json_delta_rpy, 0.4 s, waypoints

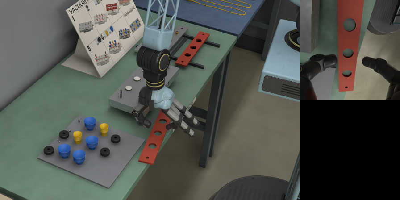R 470 259 30, -12 -1 -99, -99 -8 12, 51, tips 0 -39 160, 30 125 157, 0 36 162, -30 125 157. Base. Camera 105 1472 1144, 25 -75 -62, -93 -35 5

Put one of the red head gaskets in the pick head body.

{"arm": {"position": {"x": 0.7, "y": -0.4, "z": -29.9}, "rotation": {"roll": 0.0, "pitch": -0.2, "yaw": 0.0}, "grip": 0.33, "thumb": {"thumb_x": 0.0, "thumb_y": 0.1, "thumb_z": 0.1}, "index": {"index_x": 0.0, "index_y": -0.1, "index_z": 0.1}, "middle": {"middle_x": 0.0, "middle_y": 0.3, "middle_z": 0.7}, "ring": {"ring_x": 0.0, "ring_y": 1.1, "ring_z": -0.5}}, "base": {"forward": -0.1, "left": 0.0, "turn_left": 0.0}}
